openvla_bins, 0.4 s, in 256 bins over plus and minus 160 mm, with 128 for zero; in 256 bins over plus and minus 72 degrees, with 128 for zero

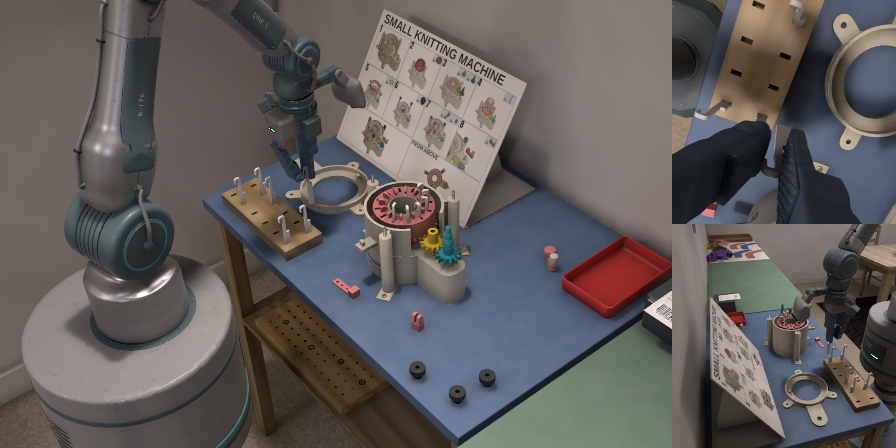R -57 -98 1725, 8 76 64, 75 -47 46, 12. Base. Camera 1160, -8 -77 -63

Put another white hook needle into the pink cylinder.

182 96 82 127 114 117 0 128 128 128
